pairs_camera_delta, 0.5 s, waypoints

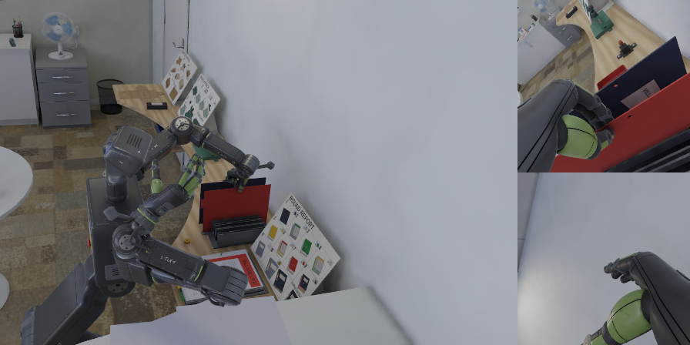R -207 -27 1220, 10 -89 44, 93 -7 -36, 96, tips 15 -12 123, 21 106 124, 4 106 125, -13 107 122, -28 104 102. L -83 71 2085, -13 82 55, 35 56 -75, 0, tips 15 -42 123, 23 -54 124, 6 -54 124, -10 -41 58, -22 -40 53. Base. Camera 2117, 10 -86 -50

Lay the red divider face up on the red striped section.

R: position x=+0 y=+0 z=+0 rotation rx=+0.0 ry=+0.0 rz=+0.0 | L: position x=+0 y=-55 z=-36 grip=+1 thumb thumb_x=+2 thumb_y=-13 thumb_z=-5 index index_x=-1 index_y=+5 index_z=-2 middle middle_x=+0 middle_y=+7 middle_z=-3 ring ring_x=+0 ring_y=-1 ring_z=-1 little little_x=+0 little_y=-2 little_z=-2 | base forward=+0 left=+0 turn_left=+0.0
